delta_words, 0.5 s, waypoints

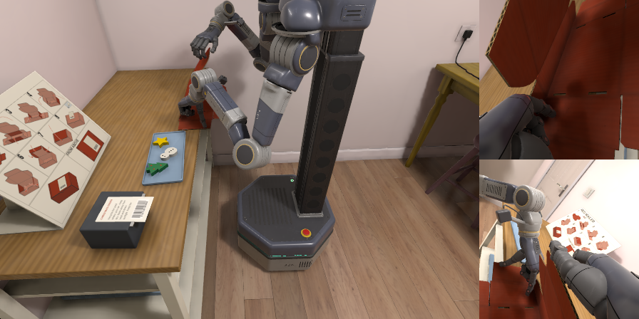R -141 363 1114, -17 94 -30, -44 -35 -83, 0, tips 64 95 79, 23 80 105, 5 84 111, -13 78 106, -31 69 91. L -189 539 931, 0 100 2, 68 2 -74, 74, tips 15 15 121, 15 -105 123, 6 -44 75, -10 -40 66, -21 -39 60. Base. Camera 1310, -1 63 78, 100 2 0

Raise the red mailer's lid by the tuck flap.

R right 34 down 25 tipnear 2 ccw 5 tipleft 1t500500500i500500500m501500500r500500501l499500500 L right 2 down 9 near 2 tipnear 1 tipright 1 close 15t505502500i500514504m500500500r500500501l500500500 B500500500
